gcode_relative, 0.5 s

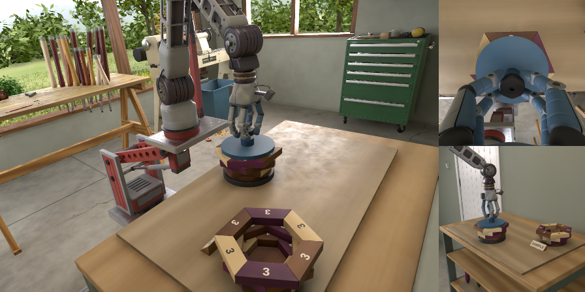R 739 -130 154, -1 0 -100, 0 -100 0, 24, tips 20 -19 146, 18 21 146, -18 21 146, -18 -21 147. Base. Camera 1175 -736 472, -61 67 -43, 76 64 -8

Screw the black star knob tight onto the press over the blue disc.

G91 G1 X0.0 Y0.0 Z7.7 A0.0 B0.0 C0.0 S55.5
M100 (thumb) -1.7 -17.3 0.4
M100 (index) 0.0 17.1 0.5
M100 (middle) 0.0 16.7 0.4
M100 (ring) 0.0 -16.6 0.5
